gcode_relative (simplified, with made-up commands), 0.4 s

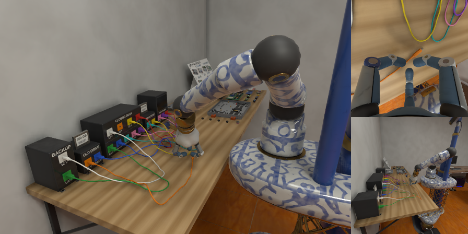R 376 95 43, 12 -40 -91, -68 -70 22, 18, tips 0 -17 132, 15 9 132, -14 8 132. Base. Camera 42 841 494, 43 -83 -34, -89 -45 -4

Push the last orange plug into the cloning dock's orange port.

G91 G1 X-2.9 Y-25.0 Z-24.1 A0.1 B-0.2 C2.4 S17.6
